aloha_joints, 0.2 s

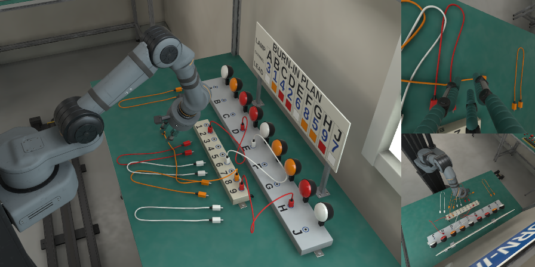R joints 15 -3 54 107 41 46 -95, 558 39 871, -2 52 -85, -39 78 49, 30. Torso joints 816. Base. Camera -146 -888 1945, 50 54 -68, 72 -69 -2
[0.266, -0.055, 0.947, 1.875, 0.707, 0.809, -1.661, 0.23, 0.816, 0.000, 0.000, 0.000]

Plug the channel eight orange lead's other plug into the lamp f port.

[0.310, 0.005, 1.081, 1.878, 0.946, 0.994, -1.843, 0.23, 0.816, 0.000, 0.000, 0.000]
